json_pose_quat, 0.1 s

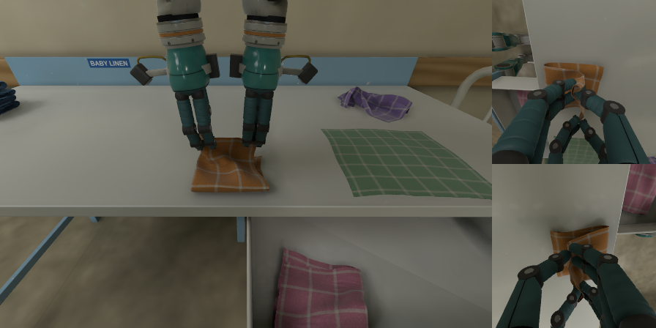R 552 -12 873, -2 8 -100, -100 0 2, 0, tips 0 -13 146, 12 1 147, -12 3 148. L 542 71 874, -1 -10 -100, 100 -1 -1, 0, tips 0 8 146, 12 -4 148, -12 -4 148. Base. Head 0 34. Camera 197 0 1059, 83 0 -56, 0 -100 0
{"right": {"position": [0.552, -0.012, 0.873], "rotation": [0.022, -0.705, 0.708, 0.034], "gripper": 0.000, "thumb": [0.000, -0.013, 0.146], "index": [0.012, 0.001, 0.147], "middle": [-0.012, 0.003, 0.148]}, "left": {"position": [0.542, 0.071, 0.874], "rotation": [0.031, 0.708, 0.705, -0.037], "gripper": 0.000, "thumb": [0.000, 0.008, 0.146], "index": [0.012, -0.004, 0.148], "middle": [-0.012, -0.004, 0.148]}, "base": [0.000, 0.000, 0.000], "head": [0.001, 0.599]}

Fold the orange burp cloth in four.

{"right": {"position": [0.568, -0.012, 0.854], "rotation": [0.028, -0.705, 0.708, 0.034], "thumb": [0.000, 0.000, 0.141], "index": [0.012, -0.008, 0.142], "middle": [-0.012, -0.008, 0.142]}, "left": {"position": [0.557, 0.071, 0.856], "rotation": [0.033, 0.708, 0.705, -0.035], "thumb": [0.000, -0.006, 0.140], "index": [0.012, 0.007, 0.142], "middle": [-0.012, 0.007, 0.143]}, "head": [0.001, 0.597]}
